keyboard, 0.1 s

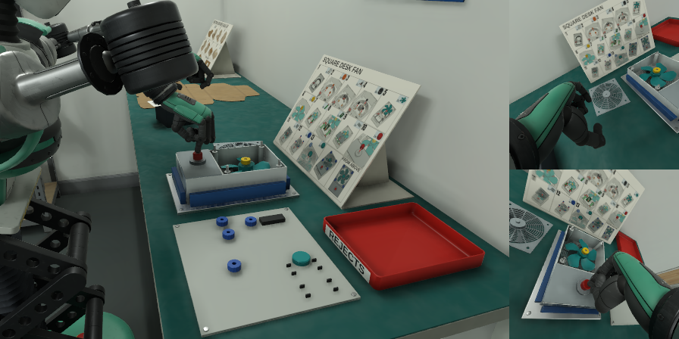R -120 329 828, 3 100 4, 100 -3 1, 0, tips 21 44 80, 18 45 123, 6 43 75, -10 40 66, -22 39 60. L -173 264 1100, 6 96 -29, -98 0 -21, 30, tips 16 -16 107, 16 -78 108, 6 -43 74, -10 -40 66, -22 -39 59. Base. Camera 433, 1 42 91, 100 -2 0

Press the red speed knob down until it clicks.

R> f1
